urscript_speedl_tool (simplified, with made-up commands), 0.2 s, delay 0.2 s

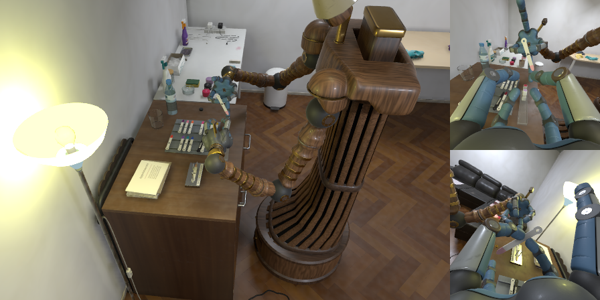R -20 915 1375, -14 0 -99, -96 26 13, 8, tips 0 -13 163, 127 0 172, 0 15 163, -126 0 171. L -27 954 1233, 5 10 99, 62 -78 5, 39, tips 0 29 179, 30 0 179, 0 -30 179, -29 0 179. Base. Camera 2062, 0 67 74, 100 0 0

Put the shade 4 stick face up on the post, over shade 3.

right: speedl(in_tool([0.000, 0.000, 0.000, 0.00, 0.00, 0.00]), a=5)
right: rq_move(255)
right: set_thumb([0.000, 0.000, 0.000])
right: set_index([0.000, 0.000, 0.000])
right: set_middle([0.000, 0.000, 0.000])
right: set_ring([0.000, 0.000, 0.000])
left: speedl(in_tool([-0.006, 0.015, 0.186, -0.28, -0.07, -0.57]), a=5)
left: rq_move(204)
left: set_thumb([0.000, 0.000, 0.000])
left: set_index([0.000, 0.000, 0.000])
left: set_middle([0.000, 0.000, 0.000])
left: set_ring([0.000, 0.000, 0.000])
set_base([0.000, 0.000, 0.00])
